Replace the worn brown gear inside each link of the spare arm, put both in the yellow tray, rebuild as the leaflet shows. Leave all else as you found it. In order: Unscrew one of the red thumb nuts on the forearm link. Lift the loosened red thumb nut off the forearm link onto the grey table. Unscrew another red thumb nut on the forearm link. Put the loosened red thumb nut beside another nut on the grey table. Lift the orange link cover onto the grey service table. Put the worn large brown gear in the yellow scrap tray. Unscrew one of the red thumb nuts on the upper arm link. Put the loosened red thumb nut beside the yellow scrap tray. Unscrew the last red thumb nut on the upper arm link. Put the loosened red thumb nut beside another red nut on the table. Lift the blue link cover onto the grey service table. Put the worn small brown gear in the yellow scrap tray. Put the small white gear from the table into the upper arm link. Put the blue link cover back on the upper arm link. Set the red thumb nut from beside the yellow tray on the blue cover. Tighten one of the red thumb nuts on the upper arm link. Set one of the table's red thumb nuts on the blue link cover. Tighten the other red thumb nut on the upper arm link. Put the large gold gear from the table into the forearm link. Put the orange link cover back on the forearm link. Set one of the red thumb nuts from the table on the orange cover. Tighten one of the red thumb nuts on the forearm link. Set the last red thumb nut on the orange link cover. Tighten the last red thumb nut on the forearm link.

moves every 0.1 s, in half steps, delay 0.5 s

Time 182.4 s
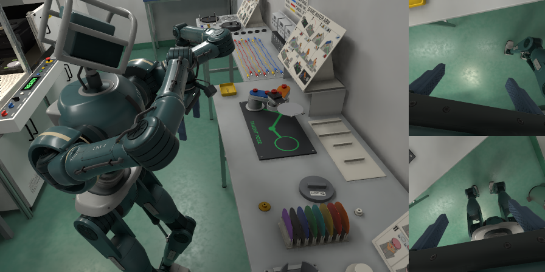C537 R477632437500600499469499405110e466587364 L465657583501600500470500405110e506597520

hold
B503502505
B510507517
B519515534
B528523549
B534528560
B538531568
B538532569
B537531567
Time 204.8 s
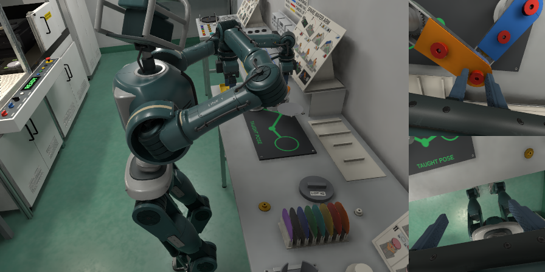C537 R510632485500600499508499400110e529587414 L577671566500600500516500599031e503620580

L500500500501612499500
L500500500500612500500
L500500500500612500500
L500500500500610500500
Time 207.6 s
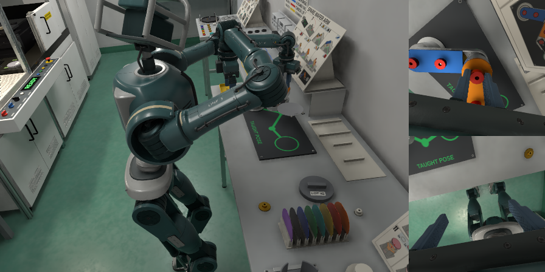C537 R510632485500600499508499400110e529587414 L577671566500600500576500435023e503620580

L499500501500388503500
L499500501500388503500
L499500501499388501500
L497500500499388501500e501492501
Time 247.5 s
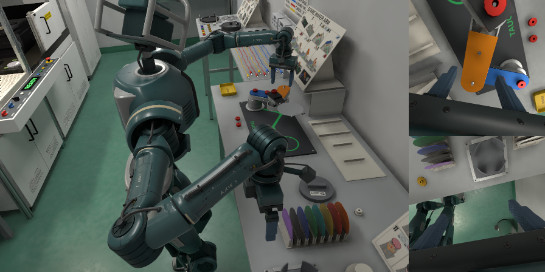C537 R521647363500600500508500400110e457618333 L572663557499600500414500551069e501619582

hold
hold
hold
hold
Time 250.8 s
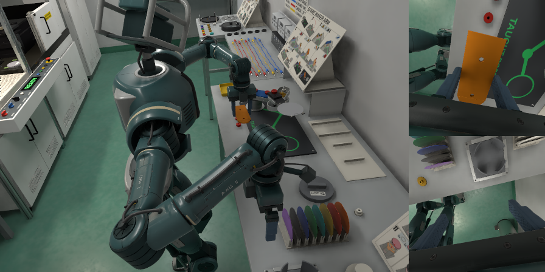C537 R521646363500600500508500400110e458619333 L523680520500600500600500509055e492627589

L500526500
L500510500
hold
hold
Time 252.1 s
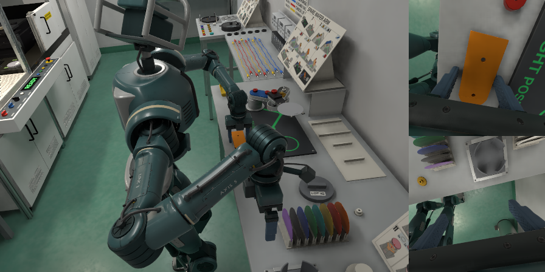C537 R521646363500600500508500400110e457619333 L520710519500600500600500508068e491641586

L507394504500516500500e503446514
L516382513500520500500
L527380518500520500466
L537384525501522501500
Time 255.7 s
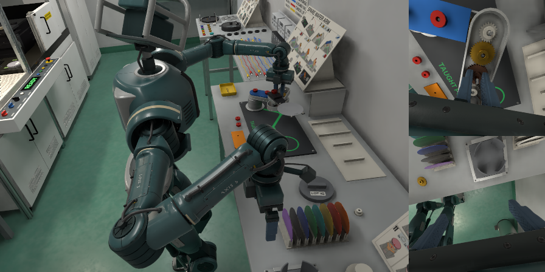C537 R521646363500600500508500400110e457619333 L568676550500600501587500451016e500624583

L464466562500490500500
L451492587499488501500
L446516595499488501500
L444530597500490500500
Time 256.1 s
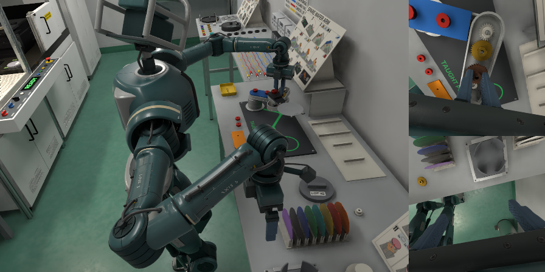C537 R521646363500600500508500400110e457619333 L568671550500600501587500451016e500622583

L443532595503490500500
L441534597501490501500
L443534598500490500500
L446534598500490500500
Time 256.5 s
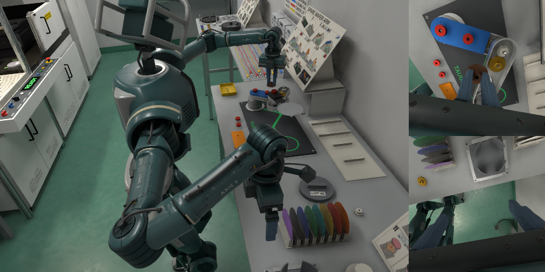C537 R521646363500600500508500400110e457619333 L560664565500600500590500457016e492620589

L444532597500490500500
L444532594500490500500
L444534597500490500500
L443534598501490501500
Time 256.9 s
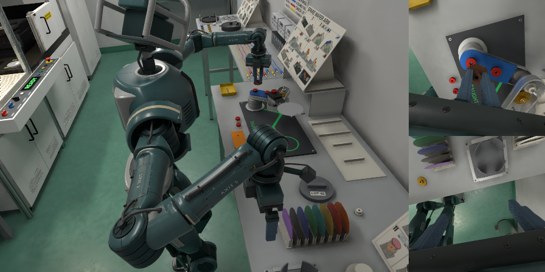C537 R521646363500600500508500400110e457619333 L547672585500600500593500464016e475622598

L444532597503490500500
L444534597501490499500
L444536597500490500500
L447538591500490500500
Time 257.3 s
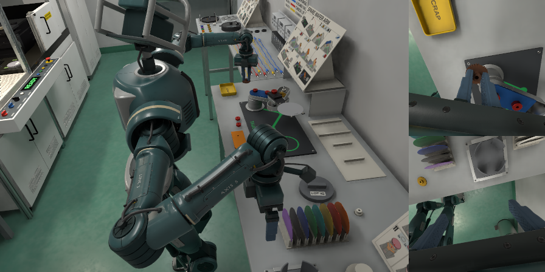C537 R521646363500600500508500400110e457619333 L537678603500600500595500470016e461622602

L451540584501490501500
L464536562503492500500
L479530536
L492516514
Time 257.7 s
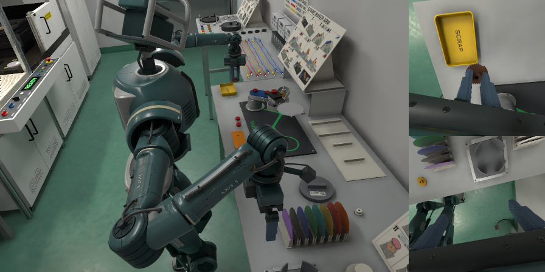C537 R521646363500600500508500400110e457619333 L523687626500600500598500478016e453622603

hold
hold
hold
hold
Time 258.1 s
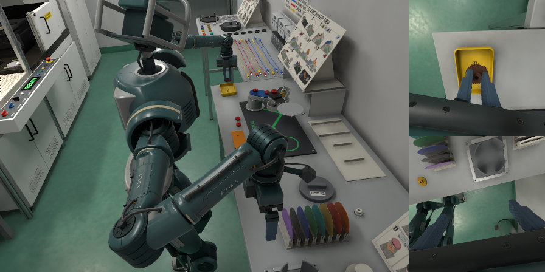C537 R521646363500600500508500400110e457619333 L515694641500600500599500484016e452623603

hold
L501498499
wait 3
L501514496
L501530493
L499544493
L499548496
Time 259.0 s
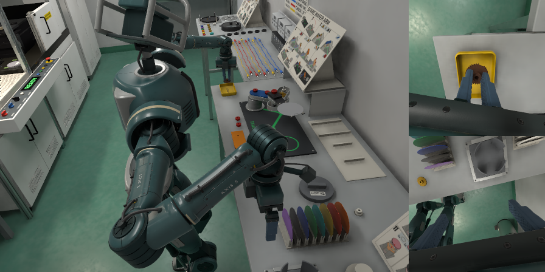C537 R521646363500600500508500400110e457619333 L514696643500600501599500484016e452623603

L499540499
L500524500
L500510500
hold
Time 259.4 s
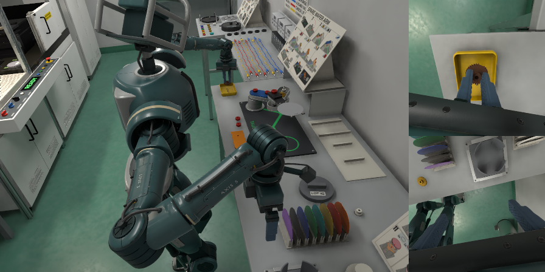C537 R521646363500600500508500400110e457619333 L514699642500600501599500484016e453624603

hold
hold
L500502500
L500504500499500501510
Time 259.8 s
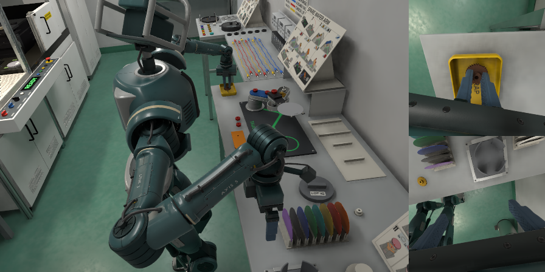C537 R521646363500600500508500400110e457619333 L514707641500600501599500484016e455626602

hold
L500504500
hold
L500498500
L500484500
L501464499500502500508
L508440486501512499500
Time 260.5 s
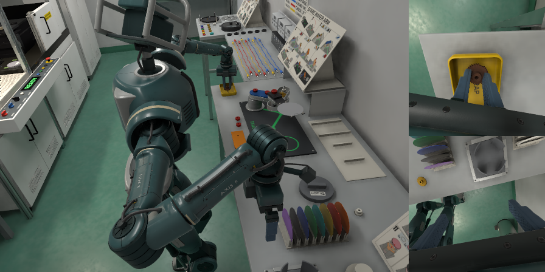C537 R521647363500600500508500400110e457619333 L514708641500600500599500484026e455626602

L518426467500526500500
L532428445500546500500
L545440423500564500500
L550454409500568500500
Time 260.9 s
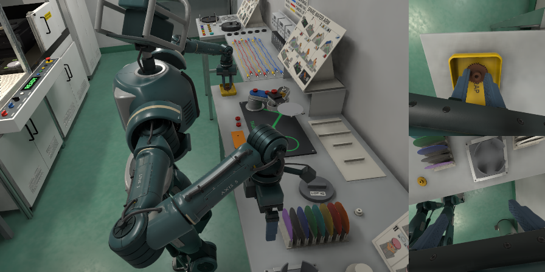C537 R521646363500600500508500400110e457619333 L514706641500600500599500484026e455626602

L553462403499562501500e521496501
L556466403499558501500e531496500
L556466403500556500500
L553468406500554500500
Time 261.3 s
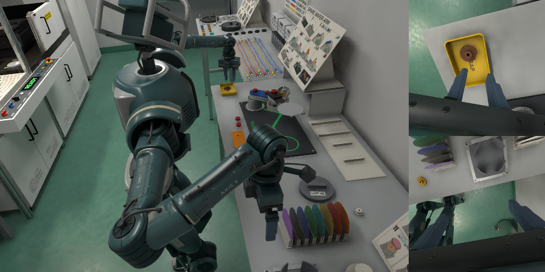C537 R521646363500600500508500400110e457619333 L518693635500600500594500466034e451622603

L552468405497554500500
L553468406497554500500
L547470415500550500500
L538476433500538500500
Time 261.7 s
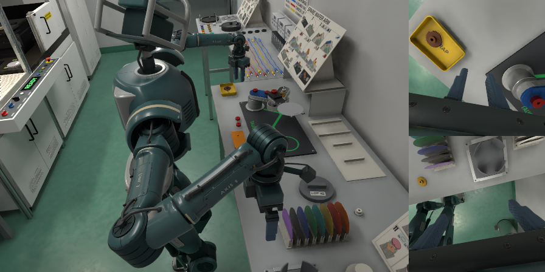C537 R521646363500600500508500400110e457618333 L531683612500600501564500423034e455621602

L525484457500524500500
L511494480500512500500
hold
hold
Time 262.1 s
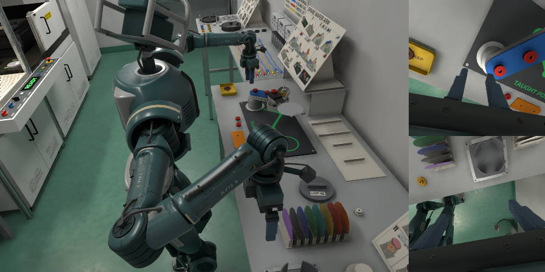C537 R521646363500600500508500400110e457619333 L542676592500600500528500404034e465622601

hold
hold
hold
L499502501
